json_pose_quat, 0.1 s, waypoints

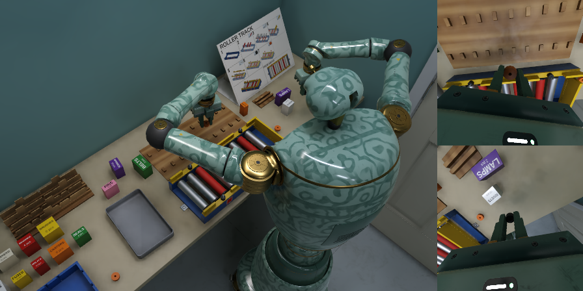R 480 -229 997, 0 0 -100, -1 -100 0, 16. L 479 230 996, 0 1 -100, -1 -100 -1, 26. Base. Camera -458 600 2134, 56 -26 -79, -40 -92 1
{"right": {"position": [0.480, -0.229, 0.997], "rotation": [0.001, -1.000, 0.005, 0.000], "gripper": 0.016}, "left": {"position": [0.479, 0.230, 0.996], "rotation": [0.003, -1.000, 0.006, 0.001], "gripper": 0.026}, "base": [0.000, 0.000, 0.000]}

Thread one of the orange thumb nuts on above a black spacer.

{"right": {"rotation": [0.001, -1.000, 0.005, -0.001], "gripper": 0.000}, "left": {"position": [0.479, 0.229, 0.995], "rotation": [-0.002, -1.000, 0.002, 0.003], "gripper": 0.000}, "base": [-0.003, -0.003, 0.020]}
